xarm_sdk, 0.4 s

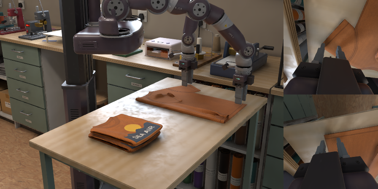R 586 -90 27, 1 1 -100, -53 -85 -1, 39. L 365 139 25, 0 0 -100, -53 -85 0, 39. Base. Camera 271 -1527 578, -8 93 -35, 100 8 -1
right.set_servo_cartesian([586.1, -89.5, 26.6, -179.5, -0.2, -31.7])
right.set_gripper_position(353)
left.set_servo_cartesian([364.5, 139.2, 25.1, 180.0, 0.0, -32.1])
left.set_gripper_position(356)
base.move(0.0, 0.0, 0.0)

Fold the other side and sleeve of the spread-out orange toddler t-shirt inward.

right.set_servo_cartesian([586.1, -89.7, 21.2, -179.5, -0.2, -31.7])
left.set_servo_cartesian([364.9, 139.2, 21.2, 179.9, 0.0, -32.1])
